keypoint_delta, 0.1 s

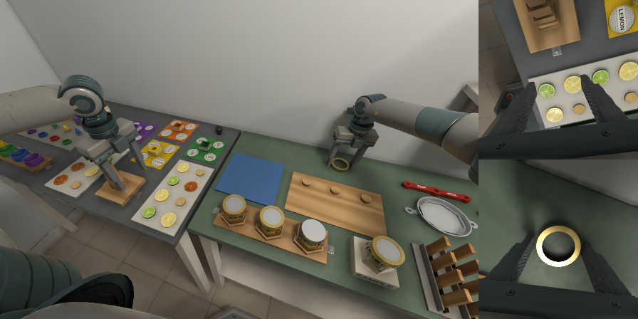R 408 570 541, 0 100 0, 99 0 -16, 78. L -327 454 382, 0 100 0, 44 0 90, 74. Base. Head 20 45. Camera 585, 0 71 70, 100 0 0

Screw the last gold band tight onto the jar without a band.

R500500501 L500500500 B500500500
